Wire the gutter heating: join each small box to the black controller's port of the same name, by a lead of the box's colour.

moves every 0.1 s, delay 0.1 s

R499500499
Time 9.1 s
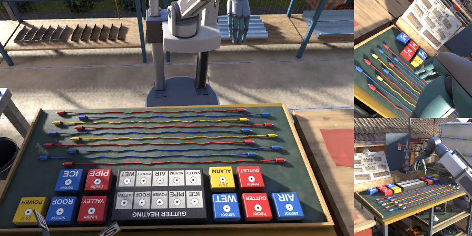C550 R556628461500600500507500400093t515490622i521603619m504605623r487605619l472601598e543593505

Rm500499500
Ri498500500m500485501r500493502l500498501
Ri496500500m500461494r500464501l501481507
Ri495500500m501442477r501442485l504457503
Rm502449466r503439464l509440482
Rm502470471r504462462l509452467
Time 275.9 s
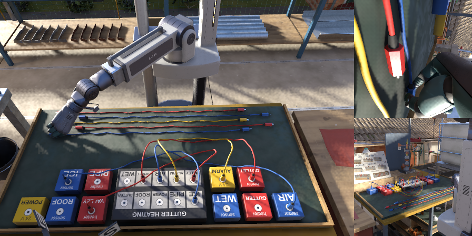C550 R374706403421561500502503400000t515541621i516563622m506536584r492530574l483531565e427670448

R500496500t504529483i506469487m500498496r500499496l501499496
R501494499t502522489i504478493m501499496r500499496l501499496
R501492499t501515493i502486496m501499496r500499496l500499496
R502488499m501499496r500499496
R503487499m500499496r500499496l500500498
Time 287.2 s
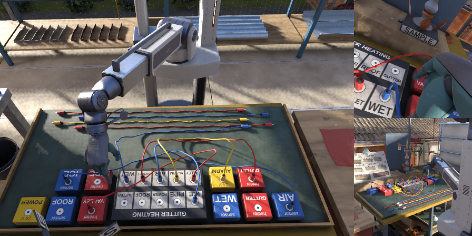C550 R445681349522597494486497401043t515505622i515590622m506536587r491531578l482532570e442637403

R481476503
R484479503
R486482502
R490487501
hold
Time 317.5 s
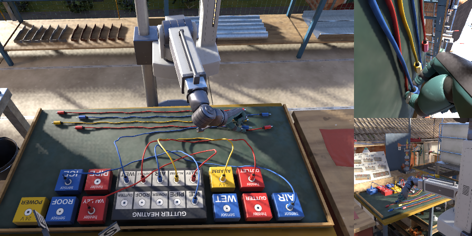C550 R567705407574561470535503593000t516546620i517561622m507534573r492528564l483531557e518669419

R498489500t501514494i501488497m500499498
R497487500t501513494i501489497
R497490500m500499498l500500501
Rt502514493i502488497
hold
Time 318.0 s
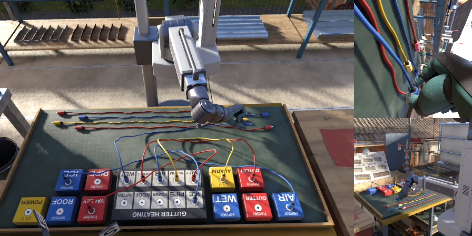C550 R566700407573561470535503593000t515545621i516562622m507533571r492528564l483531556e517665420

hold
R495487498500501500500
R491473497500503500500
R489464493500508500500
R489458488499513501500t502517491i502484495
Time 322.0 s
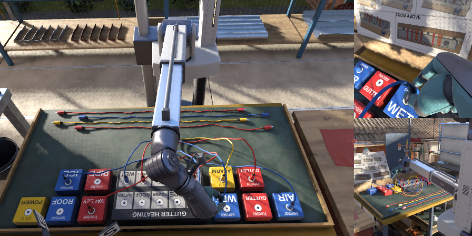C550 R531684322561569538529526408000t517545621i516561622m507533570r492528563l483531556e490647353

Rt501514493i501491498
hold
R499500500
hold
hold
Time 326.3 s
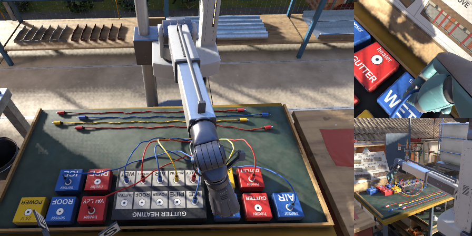C550 R539694325514594530530525408000t518545623i516559622m506535583r492531578l482532570e516643359

Rt497492499i500499500m500501503
Rt497489499i500501500
Rt497487499i499504500
Rt498490500i499506501m500500502
hold
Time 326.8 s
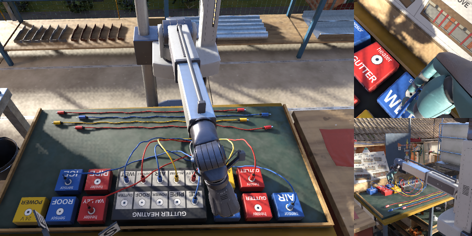C550 R539694325514594530530525408003t515532622i515564622m506536586r492531578l482532570e516643359

Rt500497500m500500501
hold
hold
hold
hold
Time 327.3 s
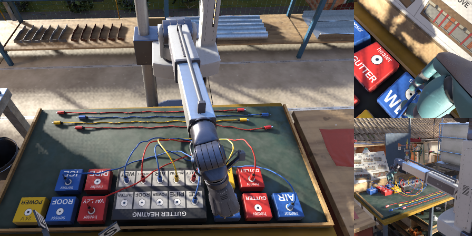C550 R539694325514594530530525408007t515529622i515566623m506536587r492531578l482532570e516643359

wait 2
R500499500497494501500t500498500i500502500
R500499500495488503500t500497500i500503500
R500499500494487503500
R500498500494487503500
R499498501494486503500
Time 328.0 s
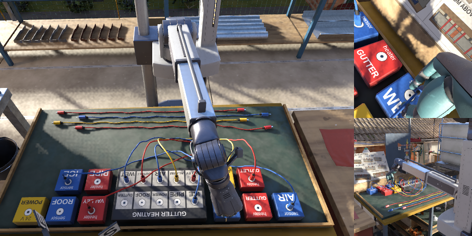C550 R539693325505597524546519413011t515527622i515568623m506536587r492531578l482532570e517643360

R499499501494486503500
R499499501494486503500
R500499501494486503500
R500499501494487503500
R499499501494487503500
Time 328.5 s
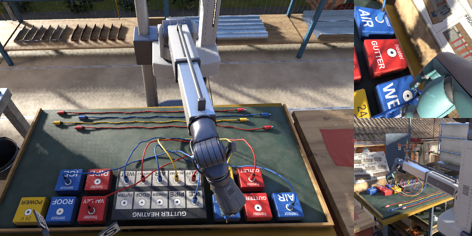C550 R539693325494599512567513427011t515527622i515568623m506536587r492531578l482532570e517642361

R499498501493486503500
R499498501492487502500
R499498501492487501500
R498498502493486502500
R498498502493487502500
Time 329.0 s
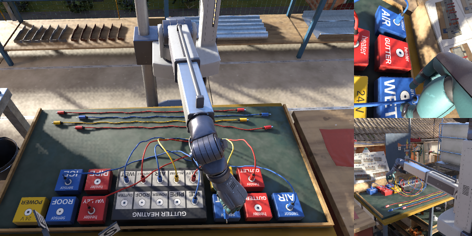C550 R538692325489599495583507445011t515527622i515568623m506536587r492531578l482532570e515643364

R498499501492487501500
R498499501492487501500
R498498501492487502500
R498495500492488501500
R499492499493490500500
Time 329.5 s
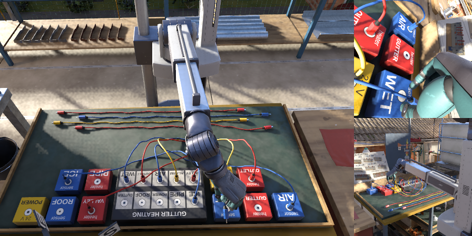C550 R538690325490597477594502467011t515527622i515568623m506536587r492531578l482532570e512643367

R499490499492491501500
R498490499492492501500
R498494499496495500500
hold
hold
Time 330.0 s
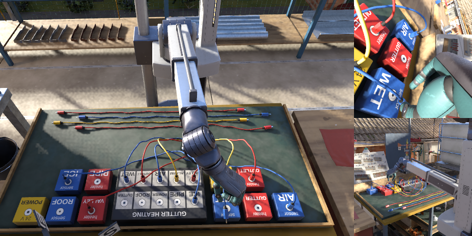C550 R538687325492594467597500478011t515527622i515568623m506536587r492531578l482532570e511641368

R500500500500500500500
R499500499499500499500t501502500i500501500
R497503496498500496500i500498500
R496506493497500493500t500502500
R496508492497500491500
R496508492497499491500t500504499m500500499
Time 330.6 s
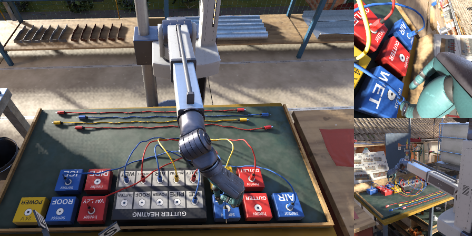C550 R537688322499593464597492478008t515528622i515567623m506536587r492531578l482532570e506646367

R496508493497499491500t501509498i501494499m500499497r500499497l501500498
R495507493497500492500t500499500i500499500m499500500r499500500l501500500
R497509495498500495500t500502500i500498500m500500501
R500509497t499495501i499504500r500500501
R500508498i500502500l500501501
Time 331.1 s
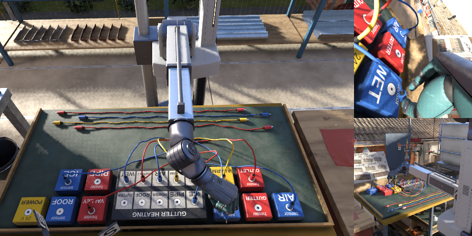C550 R536693319512591460595479479003t515532621i516564623m506536586r491531578l482532570e501654366

R500506498
R500505499
R500504499
hold
hold
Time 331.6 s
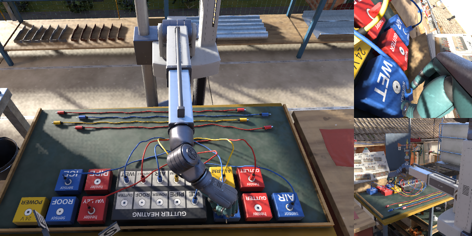C550 R536696318512591460596479479007t514530622i516566623m506536587r492531578l482532570e502656365

hold
Rt501499501
hold
hold
hold
hold
hold
Rt502499500
hold
Rt502498500
hold
hold
hold
hold
Rt502498501
hold
hold
hold
Rt502498501
hold
hold
Rt502498501
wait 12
Rt503497501
hold
hold
hold
hold
hold
hold
hold
hold
hold
Rt502497500
hold
hold
hold
hold
hold
Rt502497501
hold
hold
hold
hold
Rt503498502
hold
hold
hold
hold
hold
Rt502497500
hold
hold
hold
Rt501502500i500501500
Rt500504500i499500500
Rt500505500
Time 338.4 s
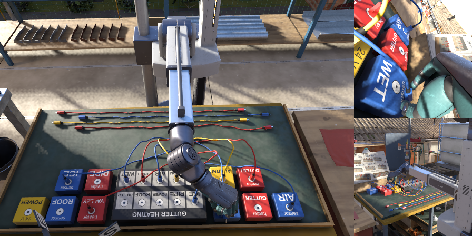C550 R536695318511591460596479479007t515530622i516567623m506536587r492531578l482532570e502655365

R500501500t500504500i500499500
Rt500504500
Rt500504500i500498500
hold
Rt500503500
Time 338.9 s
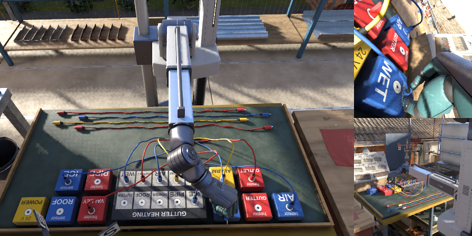C550 R536696318512591460596479479000t514536622i515565623m506536587r492531578l482532570e502656366

R499500500t501504500i501497499
Ri501495499
Rt501507497i501493499m500500499
Rt503520490i503479494m500499496r500499496l501499497
Rt505531482i506467487m500498496l502499496
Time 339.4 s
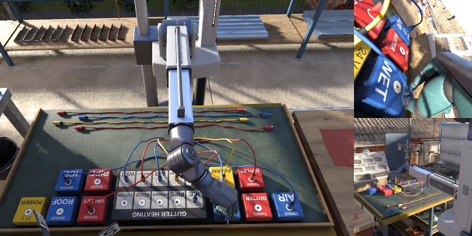C550 R536696319512591460596479479000t515539622i516564622m506536586r492531578l482532570e502656366

R499498500t505532480i507464484m500498496r500499496
R499496500t504528484i506467486m500498496r500499496l502500496
R500493501t503519491i504476492m500498496r500499496l501499496
R500490502t502512495i502484495m500498496r500499496l501499496
R499488503m500499496r500499496l501499496
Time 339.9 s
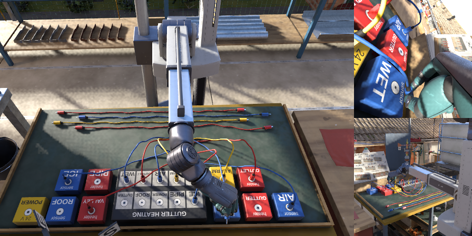C550 R536694319512591460596479479000t515540621i516563622m506535582r492530572l483531563e502653366

R499487503m501499496r500499496l501500496
R499491502500500499500i502484496m501499496r500499496
Rm500499496r500499496l500500498
Rm500499496r500500496l500500498
Rm500499496
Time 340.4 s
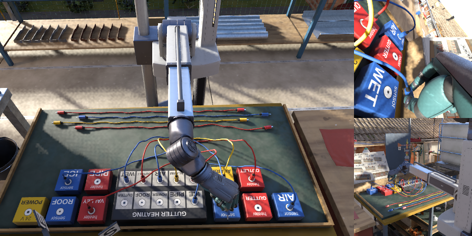C550 R536689320512591460595478479000t515539621i516563622m507533576r492528567l483530558e501650367

R500498500m500499496r500500497l500501499
R499486504501501500500m500499496r500500497
R499473507503502500500
R498460506508505500500
R498454502513509499500
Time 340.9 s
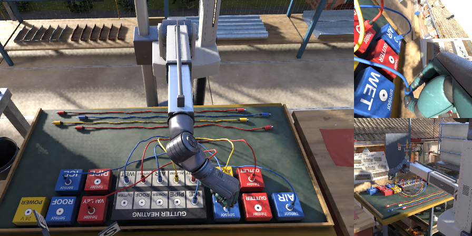C550 R536681322511592463595479476000t515539621i516563622m507532571r492528564l483531556e502640368

R497459498518513498500
R496469496521516496500m500500499
R495481495522517494500
R494491496522517492500
R494497496520518491500
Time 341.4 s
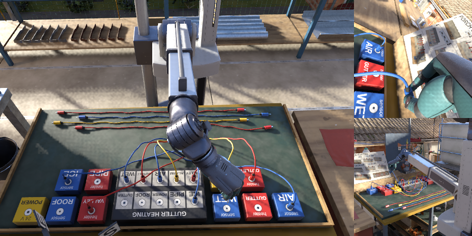C550 R534664322512599496583488445000t515539621i516563622m507532570r492528564l483531556e501623360

R493500496519518490500
R493502497519518488500
R493503498518518487500
R493505498516519486500
R492509498515519484500
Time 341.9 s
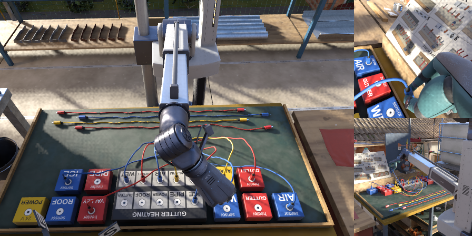C550 R532665322536591522557498418000t514539621i516563622m507532570r492528564l483531556e494627356

R492516499513519483500
R493523500512518484500
R494533500508513489500
R497538499504507494500
R499533500501504497500
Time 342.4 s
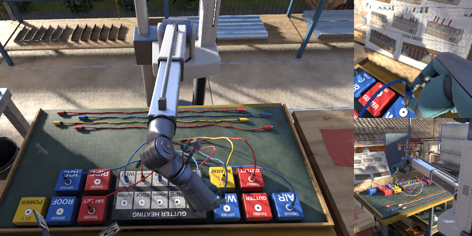C550 R530677321565572525530505405000t514539621i516563622m507532570r492528564l483531556e487646359

R499522500t503517492i503481494
R499511500500500500500t504521490i504477492
Rt503513495i502484496
R500500500
hold
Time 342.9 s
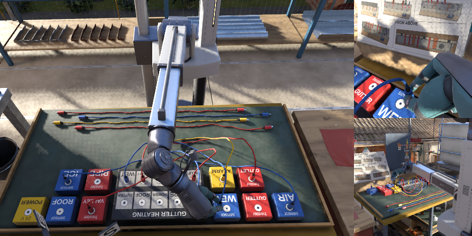C550 R530685321567571524528506404000t515539621i516562622m507532570r492528564l483531556e487652360

Rt503515494i502486496
hold
R501500500
R508503501502500500500
R516506503503500500500
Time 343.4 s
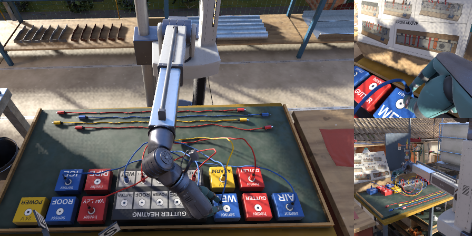C550 R530685322566571524528506404000t515539621i516562622m507532570r492528564l483531556e488652360

R517508503503500500500
R513509502503500499500
R507509500
R502507500
R500505500
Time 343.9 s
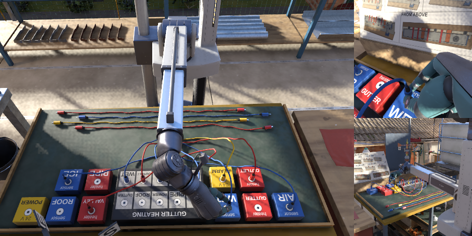C550 R537690323567569527529510405000t515539621i516562622m507532570r492528564l483531556e493656360

R499504500
R499504500
R499504500
hold
hold
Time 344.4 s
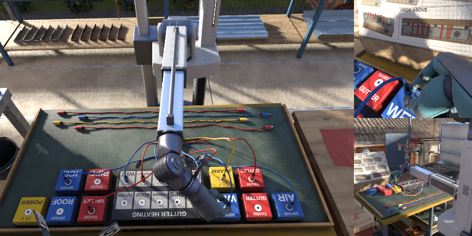C550 R537692323567569527529510405000t515539621i516562622m507532570r492528564l483531556e493658360

R500501499t503518492i503481494
Rt503521490i504477493
Rt503523488i504475491
R500502501499500500500t503522489
R500503501497500500500t502518492i500480494
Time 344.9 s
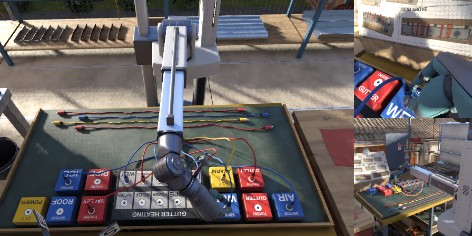C550 R537692323567569527529510405000t516540621i520562623m507532570r492528564l483531556e493658360

R500503500497500502500t502515494i498481494
R501503499498500506500
R502502500496499512500i502484495
R502499500494498518500t503516493i502487496
R503498501493498522500i501488497
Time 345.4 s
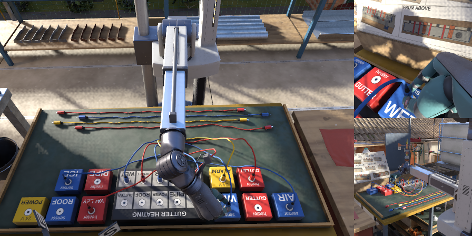C550 R537693323557579523529507404000t516537622i516560622m507532570r492528564l483531556e499654362

R504498501493499523500t502513495i501491498
R503498501493499523500t502514494i501490497
R503499500494499521500t502513495i501491498
R502499500496499512500t502514494i502489497
Rt501508497i501493498
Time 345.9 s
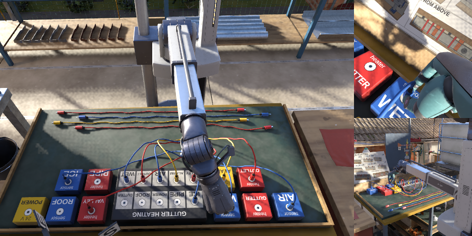C550 R538693323521597513528506404000t516538621i516562622m507532570r492528564l483531556e513646367

R499500500500500501500t500505498i500496499m500500501r499501499l501500501
Rm500501502r499501500l501500502
Rt500504499l501500503
Rt501506498i501493499m500500503r500501501l501500503
Rt501512496i502487497m500500502
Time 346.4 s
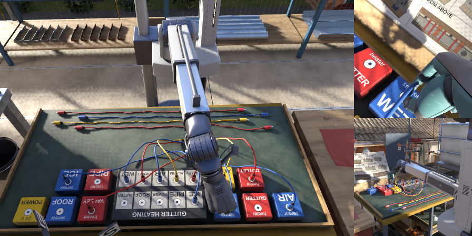C550 R538693323520597512528506404000t516538621i516563622m507533572r492529565l483531558e513646367

Rt501515494i502484496m500500499r500500498l501500501
R499499499t502516494i503484496
R499497500i503483496m500500498l500500499
R499494500t502517493m500500498
R500489500t502520492i502484495r500500498
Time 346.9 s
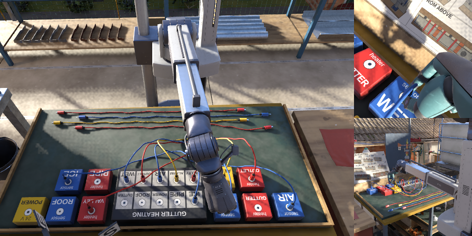C550 R538692323520597512528506404000t515537622i517560622m507533571r492529565l483531557e513645367

R499486500t503524489i502480493
R499487500t503518493i501486496r500500498l501500500
R499491499
hold
Rt503516493i503484495
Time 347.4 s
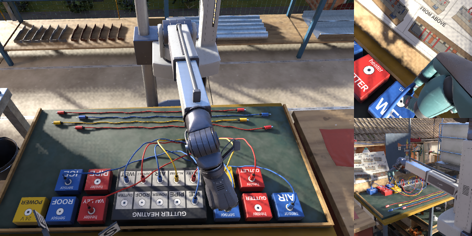C550 R538687323520597512528506404000t515539622i516562622m507533570r492529564l483531557e513640367

hold
R499500500499500500500
R497499499494498500500
R494499498490497500500
R493499498488497500500
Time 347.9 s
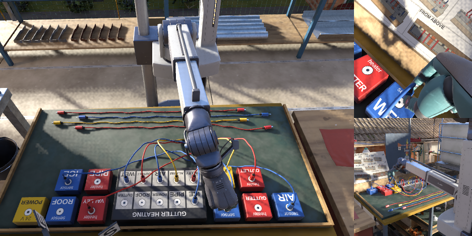C550 R537686323519598505531499405000t515539622i517562622m507533570r492529564l483531556e512642370

R493499498487497501500t503518492i502482495
R493499498487497501500
R493499497487497501500t504516493i502483495
R493499497487497500500t504518492i502482495
R493500498488497500500t503516493i502484495
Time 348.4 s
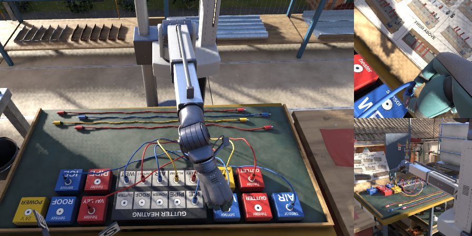C550 R533686320519597482537476410000t515539622i516562622m507533570r492529564l483531556e508647377

R495500499493498501500
hold
hold
hold
R503500501506500498500
R506501503511500496500
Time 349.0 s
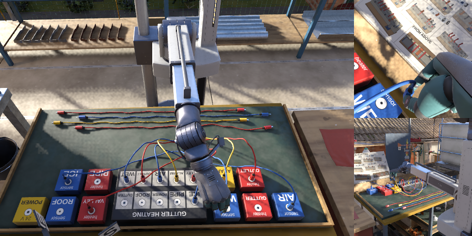C550 R532686320519596477538472412000t515539622i516562622m507533570r492529564l483531556e507648378

R507502503513500495500
R506502503514500496500
R505503502514500496500
R504504501514500496500
R503505499514500496500
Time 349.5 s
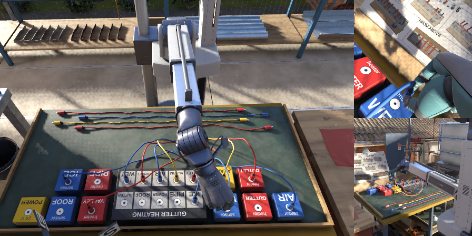C550 R536687323526597502537492407000t515539622i516562622m507533570r492529564l483531556e507645370

R502505499513499496500t503518492i503482495
R501505499508499497500t503516493i503484496
R500505499503500499500
R499505500
R500503500t502517493
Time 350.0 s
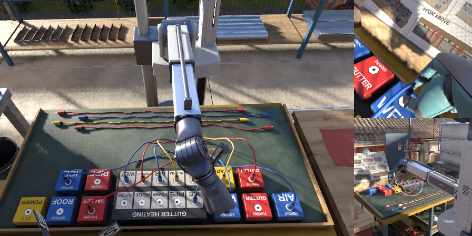C550 R537690323530594517537504407000t515538622i517561622m507533570r492529564l483531556e507646364

R502501499
R505500499
R506500500
R507500500
R507500499t504518493i501485496
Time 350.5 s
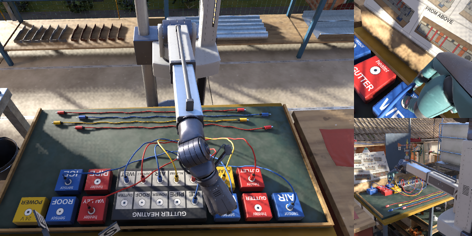C550 R540691323530594516537504407000t515538622i517561622m507533570r492529564l483531556e509646364

R505499499
R501495500
R496491500
R489491498
R484494496
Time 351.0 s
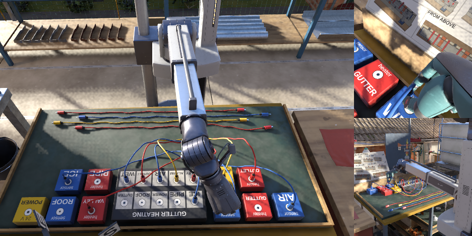C550 R541688323530594516537504407000t515538622i516561622m507533570r492529564l483531556e509644363

R483495496
R483494496
R483494496
R484495496500501500500
R490496497
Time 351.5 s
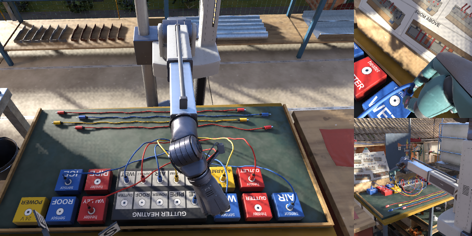C550 R532685321530594516537504407000t515538622i516561622m507533570r492529564l483531556e501641361

hold
hold
hold
R508503503501500500500
R517507506503500500500
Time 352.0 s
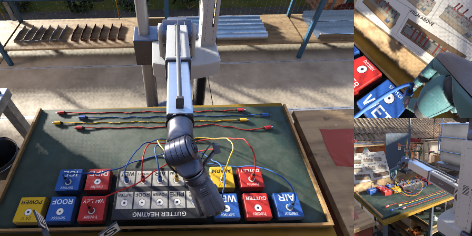C550 R531685321530594517536505407000t515538622i516561622m507533570r492529564l483531556e502641361

R518509506503500501500
R513510504503500501500
R506509502
R502507500
R500505500
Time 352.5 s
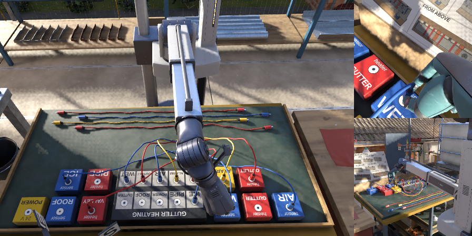C550 R537690323529593520536509407000t515538622i516561622m507533570r492529564l483531556e507644362

R499504500
R499504500
R499504500
R500503499
Rt503521490i502484495
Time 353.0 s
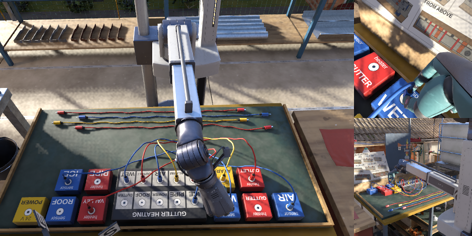C550 R537692323529593520536509407000t516538622i516561622m507533570r492529564l483531556e507646362

Rt504524488i503481494
R499501500t504527486i504477492
Rt504528485i505471489
Rt505530482i506468486
R500501500t505531482i506467486
